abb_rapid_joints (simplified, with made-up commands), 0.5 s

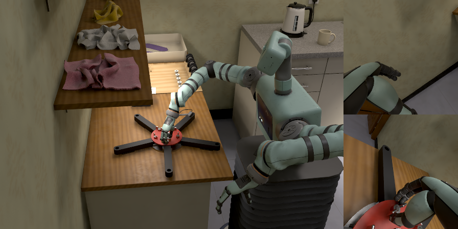R joints 53 72 -56 112 85 -51 19, 490 -214 61, 0 -1 -100, 69 73 0, 22, tips 9 22 104, 20 56 105, 6 58 105. L joints 63 142 -57 125 -82 51 -172, 360 469 311, 0 0 -100, -98 -18 0, 81, tips 13 10 103, 18 -89 104, 3 -90 105. Torso joints 213. Base. Camera 629 1225 1123, -9 -84 -54, -99 11 0
T_ROB_R: MoveAbsJ [52.9,72.4,-56.1,112.1,85.1,-50.7,19.2], v10, fine, tool0;
T_ROB_R: g_MoveTo 22.2;
T_ROB_R: Set_thumb [9.1,22.4,104.3];
T_ROB_R: Set_index [20.0,56.3,105.2];
T_ROB_R: Set_middle [6.2,58.0,105.3];
T_ROB_L: MoveAbsJ [63.4,141.9,-57.0,125.1,-81.8,51.2,-172.3], v10, fine, tool0;
T_ROB_L: g_MoveTo 80.6;
T_ROB_L: Set_thumb [12.7,10.4,103.3];
T_ROB_L: Set_index [17.8,-89.1,104.3];
T_ROB_L: Set_middle [3.4,-89.5,105.2];
Set_torso [212.5];
Set_base [0.0,0.0,0.0];

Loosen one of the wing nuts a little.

T_ROB_R: MoveAbsJ [54.5,71.0,-55.3,104.6,108.2,-54.2,-14.2], v60, fine, tool0;
T_ROB_R: g_MoveTo 37.3;
T_ROB_R: Set_thumb [13.1,14.4,104.3];
T_ROB_R: Set_index [20.0,64.2,105.3];
T_ROB_R: Set_middle [5.2,64.0,105.3];
T_ROB_L: MoveAbsJ [63.4,142.0,-57.1,125.1,-81.8,51.2,-172.4], v10, fine, tool0;
T_ROB_L: Set_thumb [12.7,10.3,103.3];
T_ROB_L: Set_index [17.8,-89.0,104.3];
T_ROB_L: Set_middle [3.4,-89.5,105.3];
Set_base [-0.1,0.1,0.0];
